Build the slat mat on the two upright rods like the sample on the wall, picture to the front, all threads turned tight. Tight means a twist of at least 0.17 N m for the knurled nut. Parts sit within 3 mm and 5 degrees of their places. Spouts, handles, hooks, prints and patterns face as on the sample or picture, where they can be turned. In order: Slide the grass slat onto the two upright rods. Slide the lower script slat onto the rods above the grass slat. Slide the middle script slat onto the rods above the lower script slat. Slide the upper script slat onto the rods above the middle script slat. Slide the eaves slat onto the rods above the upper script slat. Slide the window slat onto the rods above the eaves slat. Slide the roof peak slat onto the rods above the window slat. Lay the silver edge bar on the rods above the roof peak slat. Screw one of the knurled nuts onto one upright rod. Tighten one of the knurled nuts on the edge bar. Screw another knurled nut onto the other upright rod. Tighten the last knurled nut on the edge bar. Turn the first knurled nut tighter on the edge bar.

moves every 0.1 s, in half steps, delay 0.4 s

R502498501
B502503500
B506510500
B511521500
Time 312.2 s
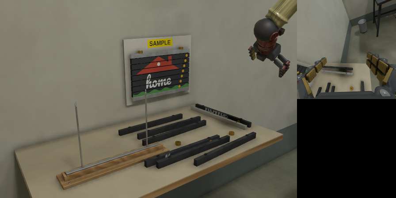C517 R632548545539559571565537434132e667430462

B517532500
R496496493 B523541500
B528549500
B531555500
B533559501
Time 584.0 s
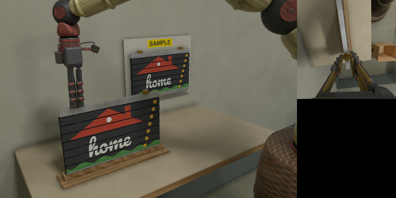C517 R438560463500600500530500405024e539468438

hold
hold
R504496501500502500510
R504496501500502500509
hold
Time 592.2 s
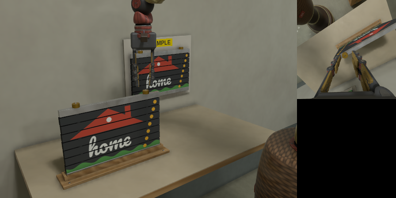C517 R496555501499600500400499492040e576444448

R504498499
R504498499500500500460
hold
hold
hold
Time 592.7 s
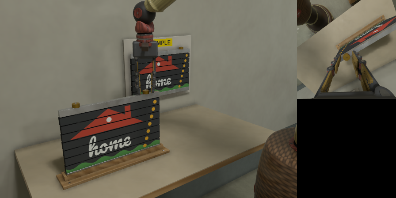C517 R496560502500600500400500494040e575445449

hold
hold
hold
hold
hold
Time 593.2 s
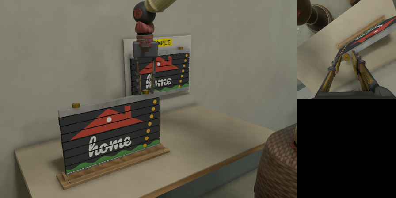C517 R496560502500600500400500494028e575445449

hold
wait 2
R502494501500532500500
R502492501500566500500
R502492501500588500500
R504490501501594502500
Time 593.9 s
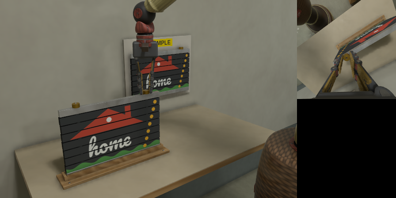C517 R496560502500600500400500494023e575445449

R504490499499596502500
R504490501499596502500
R502490501500592500500
R502490501500586500500
R504490501500576500500
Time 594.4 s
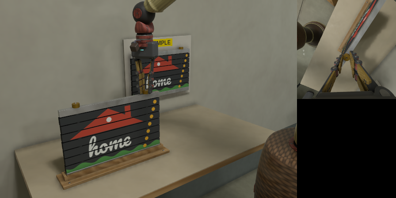C517 R496560501500600500416500554023e576445449

R504490501500566500500
R504490501500552500500
R502492501500540500500
R502492501500528500500
R504494501500520500500
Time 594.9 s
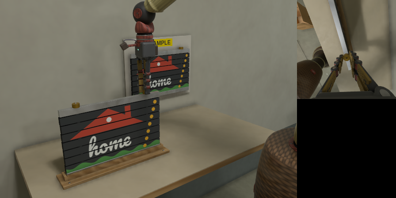C517 R496560501500600500475500597023e576445449

R504494501501512502500
hold
hold
R504494501500502500511
hold
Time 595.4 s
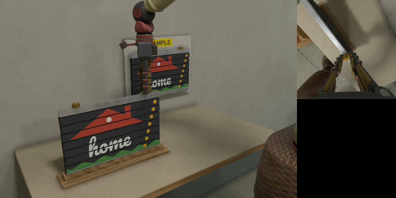C517 R496560502500600500503500600023e576445449

hold
hold
hold
hold
hold
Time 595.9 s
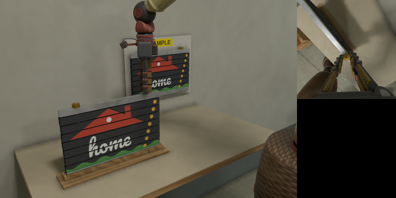C517 R496560502499600500504500600026e576445449

R502498499
hold
hold
R504488501500500500536
R504476499
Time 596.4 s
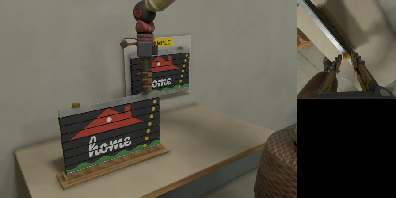C517 R496560502499600500505500600034e576445449

R504454499
R508436498
R515416494
R527408484
R542416473
R553436468
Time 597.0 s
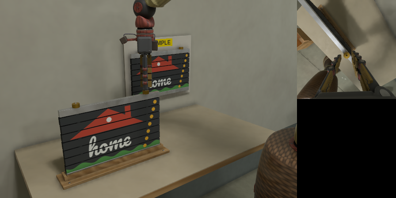C517 R496554501499600500505500600041e577444448

R553456468
R546470472
R532484481
R520490490
R512494497
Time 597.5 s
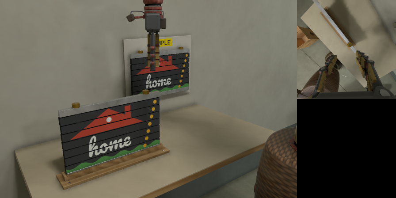C517 R506534495499600501505500600070e591435439

hold
R504498499
hold
hold
hold
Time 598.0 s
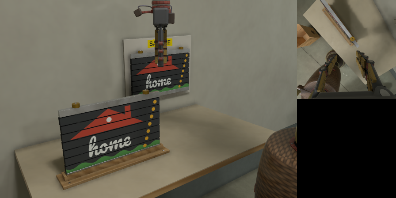C517 R511532492499600500505500600070e595433436

hold
hold
hold
hold
hold
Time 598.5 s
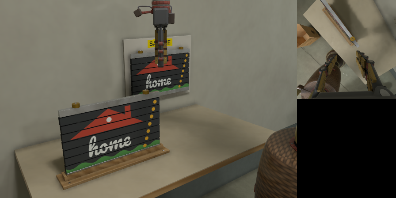C517 R511532492499600500505500600070e595433436

hold
hold
hold
hold
hold
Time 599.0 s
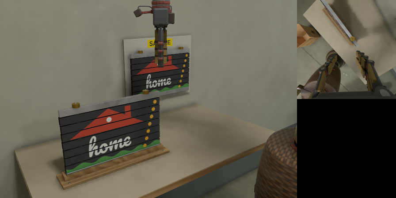C517 R511532492499600500505500600070e595433436

done
